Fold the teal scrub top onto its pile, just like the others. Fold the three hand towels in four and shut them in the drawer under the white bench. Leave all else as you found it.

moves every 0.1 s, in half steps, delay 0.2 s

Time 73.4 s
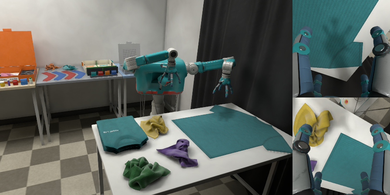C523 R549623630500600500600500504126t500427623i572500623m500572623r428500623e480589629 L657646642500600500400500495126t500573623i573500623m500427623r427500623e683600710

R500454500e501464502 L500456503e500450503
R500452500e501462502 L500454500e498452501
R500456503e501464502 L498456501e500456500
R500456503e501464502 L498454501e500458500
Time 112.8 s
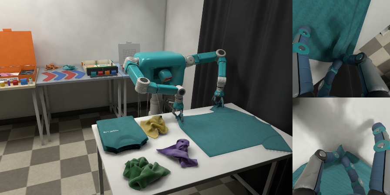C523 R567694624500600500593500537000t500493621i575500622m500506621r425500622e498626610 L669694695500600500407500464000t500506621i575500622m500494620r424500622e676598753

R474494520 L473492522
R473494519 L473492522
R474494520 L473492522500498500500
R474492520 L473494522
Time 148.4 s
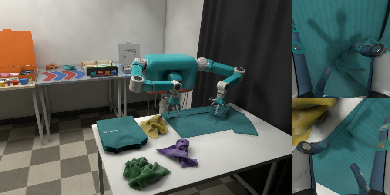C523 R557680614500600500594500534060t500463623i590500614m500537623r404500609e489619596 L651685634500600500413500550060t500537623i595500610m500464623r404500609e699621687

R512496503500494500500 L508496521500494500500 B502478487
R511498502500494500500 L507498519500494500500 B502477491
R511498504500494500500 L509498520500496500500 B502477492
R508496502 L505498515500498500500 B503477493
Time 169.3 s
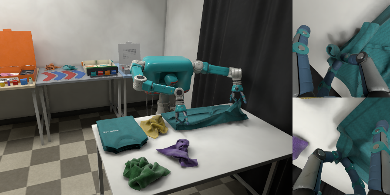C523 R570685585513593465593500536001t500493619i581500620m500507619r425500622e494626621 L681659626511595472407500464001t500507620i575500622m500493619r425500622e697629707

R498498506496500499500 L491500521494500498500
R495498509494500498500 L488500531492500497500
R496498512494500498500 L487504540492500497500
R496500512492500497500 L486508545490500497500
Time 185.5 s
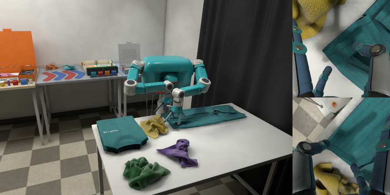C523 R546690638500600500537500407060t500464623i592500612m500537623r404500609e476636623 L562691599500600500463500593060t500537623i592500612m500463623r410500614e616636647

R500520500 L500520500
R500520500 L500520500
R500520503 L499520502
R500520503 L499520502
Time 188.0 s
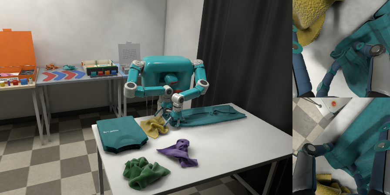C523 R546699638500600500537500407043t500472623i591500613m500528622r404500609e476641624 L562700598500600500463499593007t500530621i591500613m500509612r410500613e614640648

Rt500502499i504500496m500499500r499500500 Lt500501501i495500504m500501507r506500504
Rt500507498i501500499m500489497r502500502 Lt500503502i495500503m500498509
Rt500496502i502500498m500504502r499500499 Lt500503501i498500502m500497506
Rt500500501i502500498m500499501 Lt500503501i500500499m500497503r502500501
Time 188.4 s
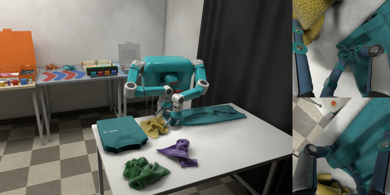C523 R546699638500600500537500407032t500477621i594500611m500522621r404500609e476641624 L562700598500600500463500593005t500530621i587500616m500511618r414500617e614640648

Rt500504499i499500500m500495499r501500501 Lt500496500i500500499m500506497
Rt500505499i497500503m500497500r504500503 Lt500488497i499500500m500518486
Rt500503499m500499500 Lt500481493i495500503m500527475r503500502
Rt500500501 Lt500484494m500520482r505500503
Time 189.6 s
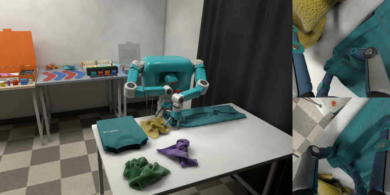C523 R546699638499600500537500407024t500481622i589500615m500518621r414500616e476641624 L562699599500600500463499593028t500522622i594500610m500480623r405500609e614640648

Rt500503499i505500496m500498500 Lt500498500i503500498m500505499
Rt500507497i503500498m500493497 Lt500490495i501500499m500518493r503500502
Rt500506498i499500500r501500501 Lt500482490i498500502m500528485r504500504
Ri497500502m500495498r501500501 Lt500481489i495500504m500528483r505500504
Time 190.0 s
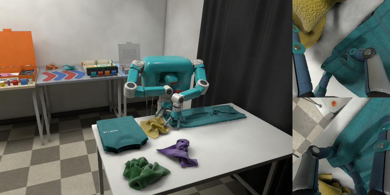C523 R546699638499600500537500407020t500483621i590500614m500516621r412500615e476641624 L562699598500600500463499593025t500519622i595500610m500481621r405500609e614640648

Rt500500501m500500501 Lt500489495i495500504m500515492r505500504
Rt500501500i496500503m500499500r499500499 Lt500493498i495500504m500510496r505500504
Rt500506498m500492497 Li495500504m500511495r506500504
Rt500512493m500484491r501500500 Lt500489494i494500504m500515491r506500504
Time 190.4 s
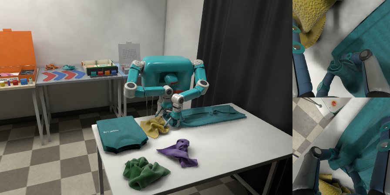C523 R546699638499600500537500407013t500486621i586500617m500512620r413500616e476641624 L562700598500600500463500593001t500509618i589500614m500494616r410500614e614640648

Rt500517489m500477484 Lt500488495i496500503m500514493r506500504
Rt500515490m500479485 Lt500489496m500511495r506500503
Rt500515491m500479485r499500500 Li498500501r506500503
Lt500487493i499500500m500516490r506500503
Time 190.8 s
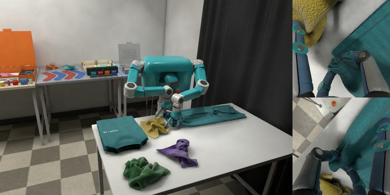C523 R546699638499600500537500407004t500491619i584500618m500508618r416500618e476641624 L562700598500600500463500593001t500509620i585500617m500494618r416500618e614640648

Rm500479485 Lt500483489m500522484r505500503
Rt500515490m500478484 Lt500482488i498500501m500523483
Rt500516490r502500501 Lt500482487i495500503m500524481r505500503
Li494500503
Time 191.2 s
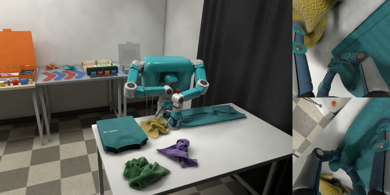C523 R546699638499600500537500407003t500491619i584500618m500508618r414500617e476641624 L562700598500600500463500593001t500508621i583500618m500493619r420500620e614640648

Rm500477483r503500502 Lr504500502
Rt500516489r504500502
Li496500502r503500501
hold
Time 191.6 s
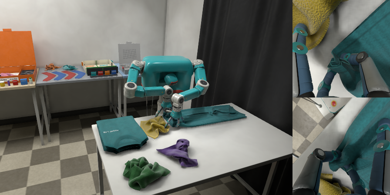C523 R546699638499600500537500407003t500491620i584500618m500508619r417500618e476641624 L562700598500600500463500593001t500508620i578500621m500493619r421500620e614640648

Rr504500502 Lr504500502
Rr505500503
Rt500517488
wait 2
R500490500m500476482r502500501 L500492500e502490497
R500482500 L500482500
R498470499r502500501 L498470499
R498458499r502500501 L498458499
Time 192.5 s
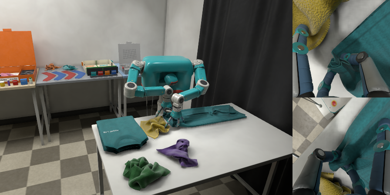C523 R546698638499600500537500407003t500492620i584500618m500508619r420500620e476640624 L562699598500600500463500593001t500508620i577500622m500493619r422500621e615638647

R496450499 L497448498
R494444498499500502500 L494444498498500503500
R490442497495500509500r501500500 L491440498495502509500
R490442497493500515500 L490440497495500514500
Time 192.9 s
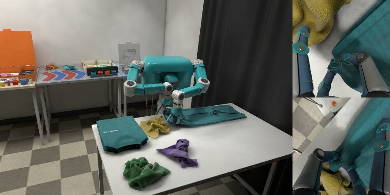C523 R546690637500600500537500407003t500491620i584500618m500508619r422500621e476635622 L561690597499600500463500593001t500508620i576500622m500493619r424500622e616634646

R487444497494500518500r501500500e523450490 L487442497495500516500
R484444495494500518500r502500501e517438491 L482444497494500518500
R481444492494500518500e513426493 L481444495492500517500
R481446495494500518500e515422497 L481444495492500517500
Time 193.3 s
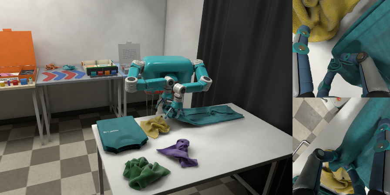C523 R543678636489599495537500407003t500491620i584500618m500507619r423500621e480624620 L559678597489599496464500593001t500508620i576500622m500493619r424500622e620630645

R481446495495500516500e513422500 L482444494495500516500e504492498
R482444494493500515500e509422505 L482444494495500516500e505484496
R482444494493502515500e508424509 L481448495495500514500e505478496
R481444495495502514500e506426512 L481444495495500514500
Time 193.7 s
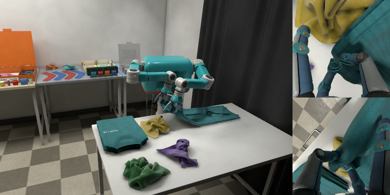C523 R539666634477597491537500407003t500491620i584500618m500507619r424500622e482607620 L554666595477597491463500593001t500508620i576500622m500493619r424500622e622627645

R481446495495500514500e503428515 L481444495495500514500
R479444494495500514500e502426520 L481444492495500514500
R481446495495500514500e501432521 L481446495495500514500
R482444494495500514500e502434524 L481446495495500514500
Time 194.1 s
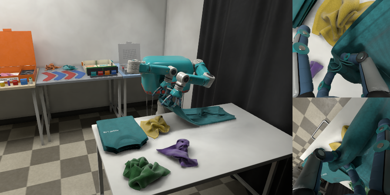C523 R534655633467594487537500407003t500491620i584500618m500507619r425500622e483591624 L550655593467594487463500593001t500508620i576500622m500493619r424500622e622622644

R482444494495500514500e505438526 L484444495495500514500
R484444495495500514500e505438529 L484442495495500514500
R485444496495500514500e507438533 L485442496495500514500
R487442497495500514500e509442535 L487442497495500514500
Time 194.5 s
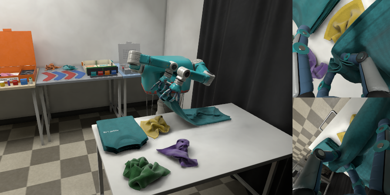C523 R530642631457589483537500407003t500491620i584500618m500507619r425500622e484577629 L546642591457589483464500593001t500508620i576500622m500493619r424500622e621618644

R488442499496500512500e507446536 L488442499494500511500
R491442498497500510500e506448538 L491442498495500509500
R494446498497500508500e506452538 L494446501497500508500
R497452500495500506500e506458535 L497452500498500506500
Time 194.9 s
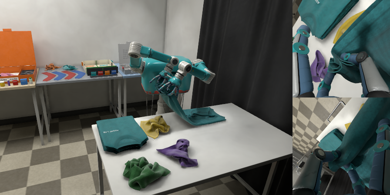C523 R528631630450585481537500407003t500491620i584500618m500507619r425500622e485565637 L543631590450585480464500593001t500508620i576500622m500493619r424500622e620614644

R499464502e506468528 L497464500499500504500
R499476502499500504500e504478521 L496476502498500503500
R499486502e503488512 L498486503
hold
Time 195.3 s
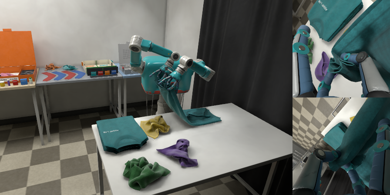C523 R527622630447582479537500407003t500491620i584500618m500507619r425500622e486558644 L542622590447582479464500593001t500508620i576500622m500493619r424500622e620610644

hold
R499498502 L499498502
hold
hold
hold
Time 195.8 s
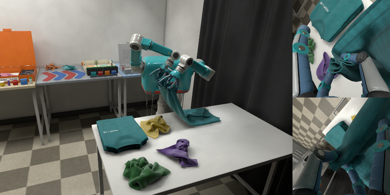C523 R527622630446582479537500407003t500491620i584500618m500507619r425500622e486557644 L542622590447582479464500593001t500508620i576500622m500493619r424500622e620610644

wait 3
R506500505500500497500 L506500505501500498500
R515506507501500496500 L514504508502500497500
R527510511503500492500 L527510511503500492500
R535514514505500491500 L535514514503500490500
R542514517504500488500 L542514517504500488500
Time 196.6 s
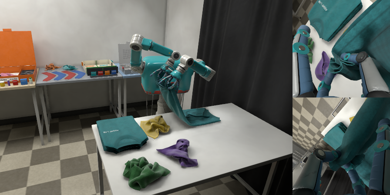C523 R530623631449584480537500407003t500491620i584500618m500507619r425500622e488558643 L545623591449584480464500593001t500508620i576500622m500493619r424500622e622611644

R548512520504500488500 L550514521505500486500
R551508522505500486500 L554508522505500486500
R553506523506500482500 L553504523507500485500
R553502523508500481500 L551502522506500482500
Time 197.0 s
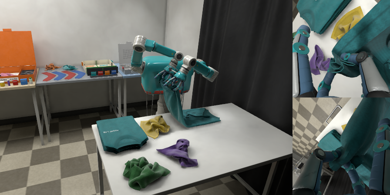C523 R540626634456588483537500407003t500491620i584500618m500507619r425500622e494560642 L556627595457589483464500593001t500508620i576500622m500493619r424500622e629612644

R551500522506500482500e522502502 L551500522506500482500
R551500522506500482500 L551498522506500482500
R553500523506500482500 L553500523508500481500
R551502522508500483500 L551500522506500482500e528486506
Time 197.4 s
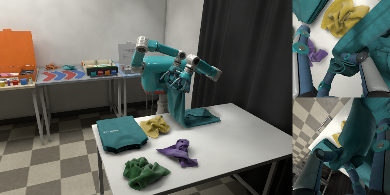C523 R552627639469594487537500407003t500491620i584500618m500507619r425500622e498561642 L567628600468594487463500593001t500508620i576500622m500493619r424500622e635611645

R551502522507500485500e514506498 L551500522507500485500e539472512
R553504523505500484500e526506502 L553502523507500485500e543462516
R554504524504500485500 L553506523507500485500e541468516
R551506522505500486500 L551506522505500486500e538472517
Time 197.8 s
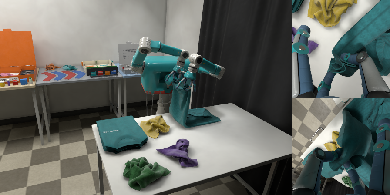C523 R563629644480598492537500407003t500491620i584500618m500507619r425500622e504562642 L579629604480598492464500593001t500508620i576500622m500493619r424500622e643605648

R550508521507500485500 L552508520505500486500e533476516
R551510522507500485500 L552508520507500485500e532478517
R550510524505500486500 L550508521507500485500e531476519
R545508520503500487500 L545508520504500488500e528480516
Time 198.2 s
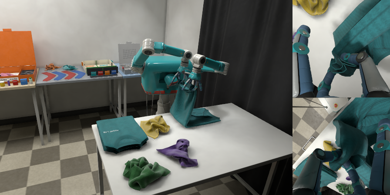C523 R575631648491600497536500407003t500491620i584500618m500507619r425500622e509565642 L590631609491600497463500593001t500508620i576500622m500493619r424500622e651600652

R539508518504500488500 L539508518503500490500e526488515
R530506513505500491500 L530506513502500491500e519488512
R520504510502500494500 L520504510503500492500e511484511
R509500507 L509500507
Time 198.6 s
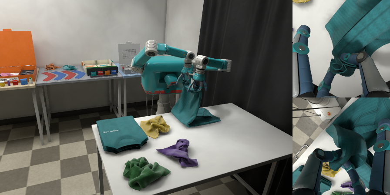C523 R584633652499600500536500407002t500491620i584500618m500507619r425500622e514567642 L599633612499600499463500593001t500508620i576500622m500493619r424500622e656597655

hold
hold
hold
hold
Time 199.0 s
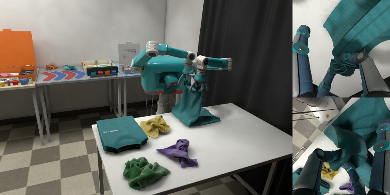C523 R585633652500600500536500407002t500491620i584500618m500507619r425500622e515568643 L600634613500600500463500593001t500508620i576500622m500493619r424500622e657595656

R499498502
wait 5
L497496500
R499498502 B500500502
R497498500 L497496500 B500500505
R497496500 L496498499500502500500 B500500508
R496496502500502500500 L494498501 B500500511
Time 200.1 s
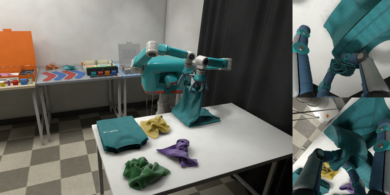C523 R585634652500600500537500407003t500491620i584500618m500507619r425500622e515568642 L600634613500600500463500593001t500508620i576500622m500493619r424500622e656595656

R494496501 L493496499 B500500513
R493498499500502500500 L490496497497502500500 B500501515
R491498498500504500500 L485498496500506500500 B500502516
R490498497500506500500 L481498495500506500500 B500502518
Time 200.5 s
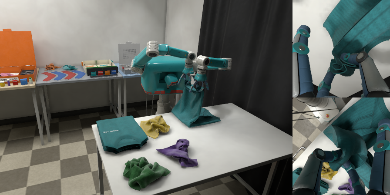C523 R586633653500600500539500408003t500491620i584500618m500507619r425500622e516568641 L602634614500600500461500592001t500508620i576500622m500493619r424500622e657595659

R488496495500506500500 L480496493500506500500 B500503519
R486496495500506500500 L478496491500506500500 B500504520
R484498494500508500500 L477496490500508500500 B500505520
R484498493500508500500 L473498488499508499500 B500505522
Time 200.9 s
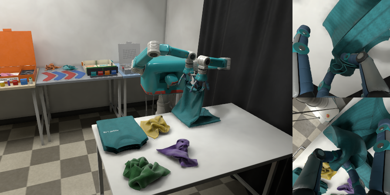C523 R586633653500600500540500408003t500491620i584500618m500507619r425500622e517567638 L603634614500600500461500592001t500508620i576500622m500493619r424500622e655595662

R484498493499508499500 L471498489499508499500 B500506523
R484498493499508499500 L472496489500508500500 B500507523
R482496493500510500500 L471496487499508501500 B500508523
R480496491500510500500 L468498486499510501500 B499509524
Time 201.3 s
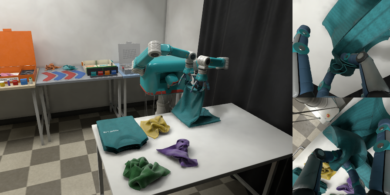C523 R587634653500600500540500408003t500491620i584500618m500507619r425500622e519566634 L604634614500600500460500592001t500508620i576500622m500493619r424500622e652595665

R481498493500508500500 L468498488500510500500 B499510524
R481496493500508500500 L468496488500508500500 B499511525
R482496491500510500500 L471496488500508500500 B500512524
R482498491500510500500 L469498487500510500500 B500513524
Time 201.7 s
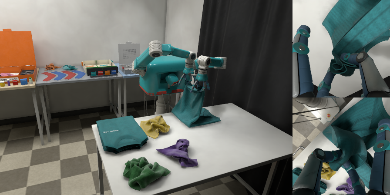C523 R587633653500600500540500409003t500491620i584500618m500507619r425500622e520565630 L604634615500600500460500592001t500508620i576500622m500493619r424500622e649595669

R481498492500510500500 L469496486500510500500 B500514522
R480498493500510500500 L466496488500510500500 B500515521
R481496494500508500500 L467496489499508498500 B500516521
R484496494500508500500 L470498489499508498500 B500517520
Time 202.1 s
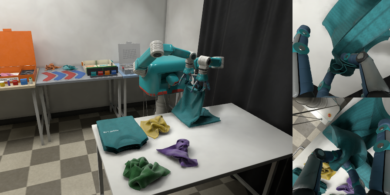C523 R587633653500600500540500408003t500491620i584500618m500507619r425500622e522565626 L604634614500600500460500592001t500508620i576500622m500493619r424500622e645595672

R484496494500508500500 L473498489500508500500 B500518520
R485498496500506500500e488490501 L477496491498508501500 B501519518
R485498495500506500500e488490500 L477496494498506501500 B501520517
R488496496498506501500e489496497 L479496492500506500500 B501521513
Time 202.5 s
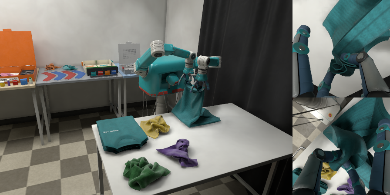C523 R587633653500600500540500408003t500491620i584500618m500507619r425500622e523563623 L603633615500600500460500592001t500508620i576500622m500493619r424500622e641595675

R486498497500506500500e490500495 L476498491500506500500 B502521512
R487496498500506500500 L482496494499506498500 B503521512
R492496498500506500500 L488498495 B503522507
R492498498500504500500 L486498496500504500500 B502523504
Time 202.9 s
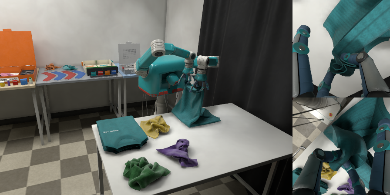C523 R586633653500600500539500408003t500491620i584500618m500507619r425500622e524562622 L602634614500600500461500592001t500508620i576500622m500493619r424500622e638595676

R492498498 L485496497
R496496500500502500500 L490496499500502500500
hold
R498498501 L498498501500502500500
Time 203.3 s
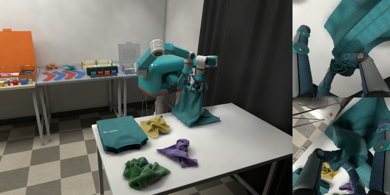C523 R585633653500600500537500407002t500491620i584500618m500507619r425500622e523562621 L600634614500600500463500593001t500508620i576500622m500493619r424500622e635595676

hold
R497496502 L495496503
hold
hold
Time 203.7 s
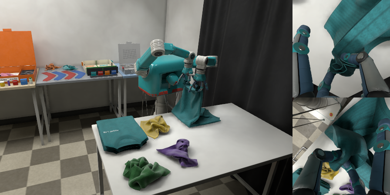C523 R584633653500600500537500407002t500491620i584500618m500507619r425500622e523562621 L600634614500600500464500593001t500508620i576500622m500493619r424500622e635595676

L498496501
L498496501
R498498501
B500500500
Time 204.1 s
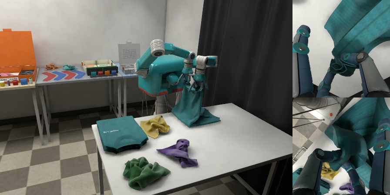C523 R584633653500600500537500407002t500491620i584500618m500507619r425500622e523562621 L600634614500600500463500593001t500508620i576500622m500493619r424500622e634595676

R499498503e503508494
Re508530477
R497496499e507550462 L493498499500502500500
Re509560458
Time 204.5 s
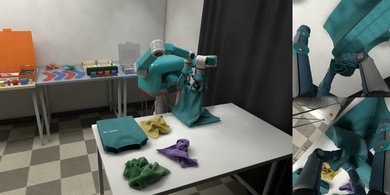C523 R584633655500600500538500408002t500491620i584500618m500507619r425500622e524565620 L600633616500600500462501593001t500508620i576500622m500493619r424500622e634595677

R497496502500502500500e514562463
Re519564469
R501498506500498500500e522568474 L503496505
R507502501e521554484 L510502501500498500500
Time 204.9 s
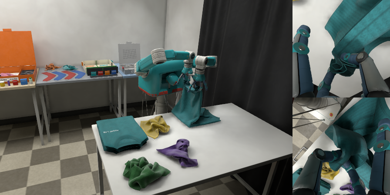C523 R584633654500600500536500407002t500491620i584500618m500507619r425500622e526578611 L599633614500600500464500593001t500508620i576500622m500493619r424500622e634595676

R514504504e520528498 L515504503
R519506510 L523504508
R527510512 L529510511
R536516512 L537516509
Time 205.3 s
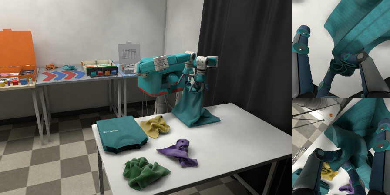C523 R587635654500600500537500407002t500491620i584500618m500507619r425500622e530585610 L603635615500600500463500593001t500508620i576500622m500493619r424500622e637596676

R542522513 L543522508
R543526515499500498500 L545524511
R543528515 L545526514
R541530516 L542528513
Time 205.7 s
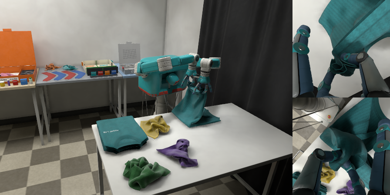C523 R597640656500600500537500407002t500491620i584500618m500507619r425500622e538588614 L612640617500600500463500593001t500508620i576500622m500493619r424500622e645599679

R538532518501500497500e534532515 L538532515502500499500
R535536517502500495500 L536534514502500496500
R532536516502500495500 L533536514502500495500
R531538514502500495500 L529538515502500495500
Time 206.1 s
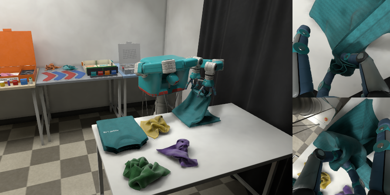C523 R605648659502600501537500407002t500491620i584500618m500507619r425500622e545594617 L621648619502600501463500593001t500508620i576500622m500493619r424500622e652603682

R528540514502500495500 L529540515502500495500
R527542512503500494500 L527542512502500495500
R526542513503500494500 L527542510502500495500
R526542513502500495500 L527544512502500495500e514514508
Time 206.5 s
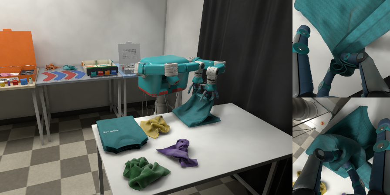C523 R611656662505600502537500407002t500491620i584500618m500507619r425500622e549600620 L626656622505600502463500593001t500508620i576500622m500493619r424500622e656608685

R526542513502500495500 L526542513502500495500
R525544511502500495500 L523542512502500495500
R522546510502500495500 L522546510502500496500
R522544510502500495500 L524546510502500496500
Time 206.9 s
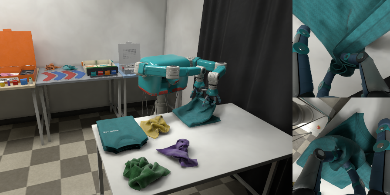C523 R617667664509600504537500407002t500491620i584500618m500507619r425500622e553606622 L633668624509599504463500593001t500508620i576500622m500493619r424500622e659612687

R522544510502500495500 L522544510502500495500
R519546510 L519546510
R518548511 L517548509
R514546508498500501500 L516544507499500503500
